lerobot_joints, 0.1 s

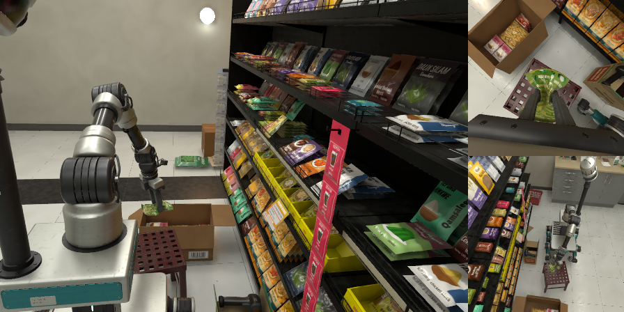R joints -1 63 -15 86 11 24 42, 594 -135 538, 11 -16 -98, -84 -55 -1, 33. Torso joints 15. Camera -768 -196 1311, 92 -19 -35, -18 -98 6
{"j1.pos": -0.7, "j2.pos": 63.1, "j3.pos": -14.8, "j4.pos": 86.2, "j5.pos": 10.7, "j6.pos": 24.4, "j7.pos": 42.0, "grip.pos": 26, "t1.pos": 14.8}

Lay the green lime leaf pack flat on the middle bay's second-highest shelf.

{"j1.pos": -1.2, "j2.pos": 55.0, "j3.pos": -17.5, "j4.pos": 90.1, "j5.pos": 9.6, "j6.pos": 28.0, "j7.pos": 41.7, "grip.pos": 25, "t1.pos": 14.8}
